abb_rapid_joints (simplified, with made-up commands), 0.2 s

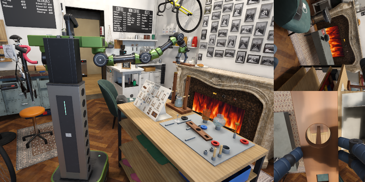R joints 78 87 40 13 -90 164, 260 -934 473, -1 1 -100, -53 85 1, 50, tips 0 -33 145, 12 35 146, -12 34 146. L joints 23 11 98 103 -86 86, 611 197 183, 57 -72 -40, -10 -53 84, 126, tips 0 75 145, 12 -74 147, -12 -74 147. Torso joints 577. Base. Camera -1241 -603 657, 95 5 -31, 6 -100 2
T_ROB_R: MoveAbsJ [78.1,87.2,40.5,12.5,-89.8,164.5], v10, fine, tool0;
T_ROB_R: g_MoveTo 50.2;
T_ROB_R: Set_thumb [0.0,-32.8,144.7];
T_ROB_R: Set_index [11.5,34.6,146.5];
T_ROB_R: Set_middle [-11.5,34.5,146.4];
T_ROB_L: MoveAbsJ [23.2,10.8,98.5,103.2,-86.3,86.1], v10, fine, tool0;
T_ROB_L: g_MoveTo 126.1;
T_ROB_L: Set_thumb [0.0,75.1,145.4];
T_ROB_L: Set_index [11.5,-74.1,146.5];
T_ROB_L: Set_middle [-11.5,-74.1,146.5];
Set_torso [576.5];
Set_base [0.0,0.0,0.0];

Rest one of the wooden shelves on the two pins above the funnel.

T_ROB_R: MoveAbsJ [78.0,87.2,40.6,12.4,-89.9,164.6], v40, fine, tool0;
T_ROB_R: g_MoveTo 35.5;
T_ROB_R: Set_thumb [0.0,-13.7,140.1];
T_ROB_R: Set_index [11.5,17.9,143.3];
T_ROB_R: Set_middle [-11.5,17.7,143.4];
T_ROB_L: MoveAbsJ [23.2,10.9,98.2,103.2,-86.2,86.0], v30, fine, tool0;
Set_base [-0.5,-0.7,0.0];
